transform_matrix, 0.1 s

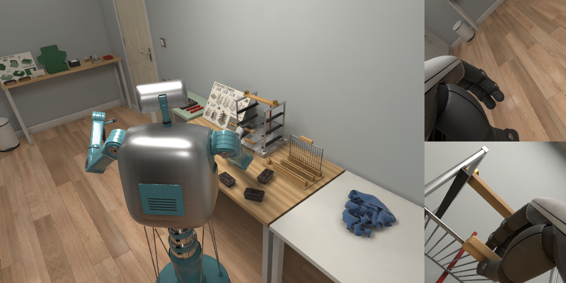R 662 -313 931, 74 -65 -17, 14 -10 98, 9, tips 16 32 124, 21 56 124, 5 56 124. L 461 579 967, 1 0 -100, -63 -78 0, 40, tips 16 -19 125, 23 -74 125, 6 -74 125. Base. Camera -990 -386 1871, 84 16 -52, 14 -99 -8
right matrix: 0.655 0.143 0.742 0.662 0.755 -0.099 -0.648 -0.313 -0.020 0.985 -0.173 0.931; gripper: 0.009; thumb: 0.016 0.032 0.124; index: 0.021 0.056 0.124; middle: 0.005 0.056 0.124
left matrix: 0.776 -0.631 0.005 0.461 -0.631 -0.776 -0.003 0.579 0.006 -0.001 -1.000 0.967; gripper: 0.040; thumb: 0.016 -0.019 0.125; index: 0.023 -0.074 0.125; middle: 0.006 -0.074 0.125
base: 0.000 0.000 0.000

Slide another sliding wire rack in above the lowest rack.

right matrix: 0.655 0.143 0.742 0.662 0.755 -0.099 -0.648 -0.313 -0.020 0.985 -0.173 0.930; gripper: 0.000; thumb: 0.016 0.044 0.121; index: 0.021 0.052 0.123; middle: 0.005 0.052 0.123
left matrix: 0.776 -0.631 0.005 0.461 -0.631 -0.776 -0.002 0.579 0.005 -0.001 -1.000 0.967
